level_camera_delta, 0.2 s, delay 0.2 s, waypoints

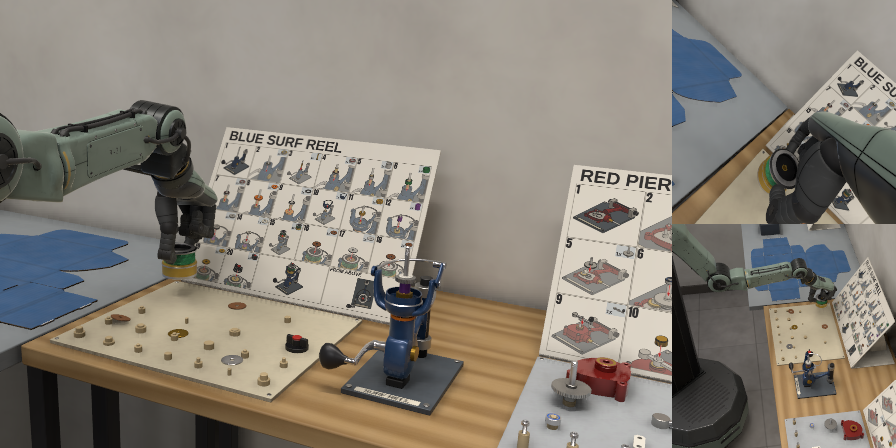R -244 372 1184, 0 100 0, 23 0 97, 34, tips 20 20 135, 21 91 133, 8 54 76, -13 51 68. Base. Camera 440, 1 25 97, 100 -5 0

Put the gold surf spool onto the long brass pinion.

R523480480500500500485t501507499i501493498m500499501r500499500 B500500500
